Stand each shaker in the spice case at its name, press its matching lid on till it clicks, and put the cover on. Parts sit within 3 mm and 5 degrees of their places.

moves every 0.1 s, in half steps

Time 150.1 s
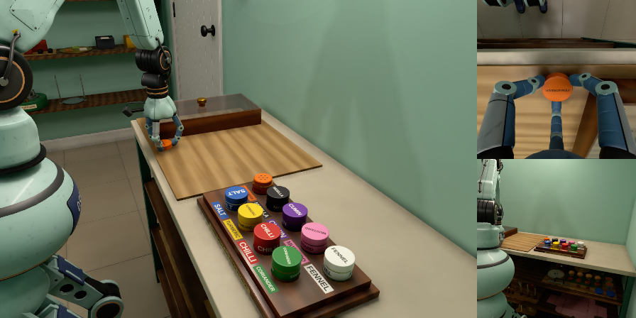C529 R441619492500600500511500599043t500472646i526515646m474515646e425476460

R520436481
R539426463
R557438445
R571458434
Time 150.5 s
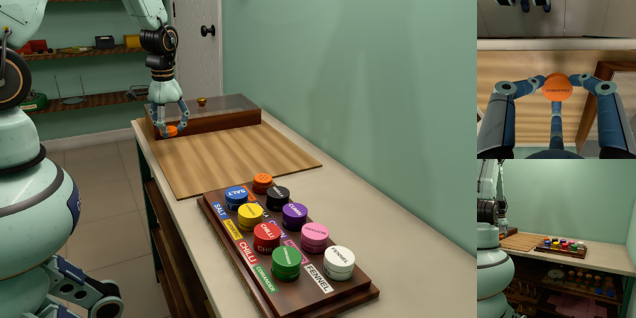C529 R449604484500600500511500599043t500472646i526515646m474515646e423467448

R578476428
R582486426
R580496425
R582500424
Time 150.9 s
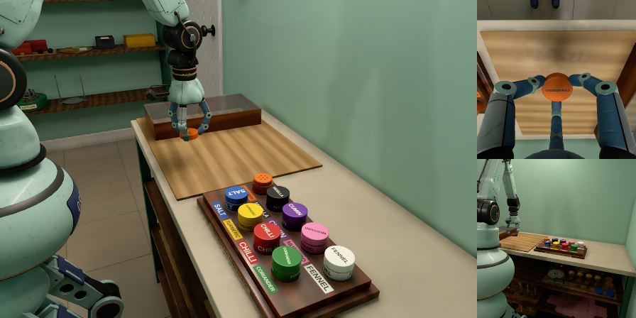C529 R466600468499600501511499599043t500472646i526515646m474515646e428466438

R582500426
R580500425
R580500425499500497500
R580502425
